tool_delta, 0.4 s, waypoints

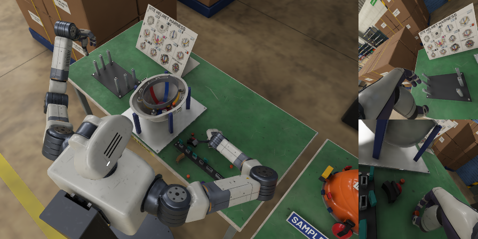R 156 1337 760, 0 100 0, -3 0 100, 3, tips 15 34 124, 16 60 125, 7 44 65, -10 40 58, -21 41 53. L -447 1019 1124, 0 100 0, -23 0 -97, 55, tips 15 -12 125, 24 -82 126, 6 -82 125, -10 -40 66, -22 -39 59. Base. Camera 2113, 0 83 56, 100 0 0

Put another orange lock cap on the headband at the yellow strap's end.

R502504453500500500497t501507498i501494498m500500500r500502499l500500500 L500500500500500500501t500500500i500500500m500500500r500500500l500500500 B500500500
